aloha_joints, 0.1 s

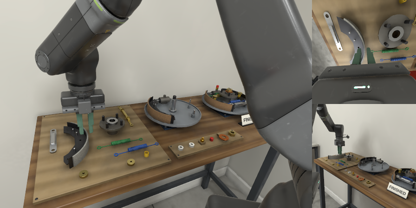R joints -72 48 80 0 52 39, 291 495 58, 0 0 -100, 54 -84 0, 16. Torso joints 495. Base. Camera -142 242 386, 90 9 -43, 15 -99 9
[-1.252, 0.832, 1.396, 0.001, 0.907, 0.678, 0.14, 0.495, 0.000, 0.000, 0.000]

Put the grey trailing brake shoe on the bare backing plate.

[-1.251, 0.840, 1.396, 0.001, 0.898, 0.676, 0.14, 0.495, 0.000, 0.000, 0.000]
